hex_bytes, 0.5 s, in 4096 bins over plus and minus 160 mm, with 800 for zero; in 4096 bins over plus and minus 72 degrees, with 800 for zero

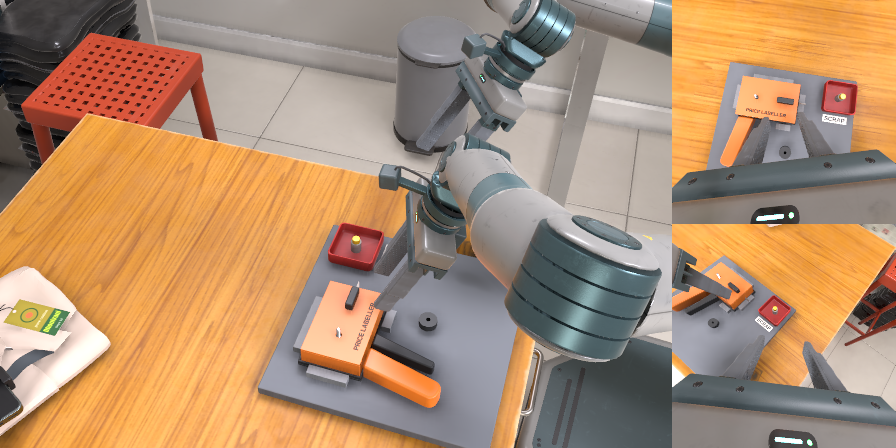R 139 848 948, -53 84 -13, -23 0 97, 70. L 55 904 742, -39 92 7, 3 -6 100, 51. Camera 1006, -1 72 69, 100 2 0

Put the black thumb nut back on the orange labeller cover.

8008008008008008007356497B27C58946BB641A62
